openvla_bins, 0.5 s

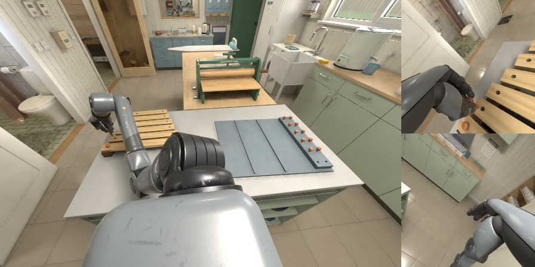R 540 236 114, 0 71 70, 99 -8 9, 96, tips 17 -13 122, 29 106 123, 6 107 125, -18 107 121. L -473 -21 692, 0 71 70, 93 27 -27, 8, tips 17 -35 123, 25 -60 125, 6 -61 124, -14 -43 56. Base. Head 83 45. Camera 587, 0 -71 -70

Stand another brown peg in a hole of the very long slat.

128 128 128 128 128 128 255 128 128 128 128 128 128 128 128 128 128 128 128 129 133 134 128 129 127 0 128 128 128 128 128 128 128 128 128 128 128 128 128 128 128 128 128
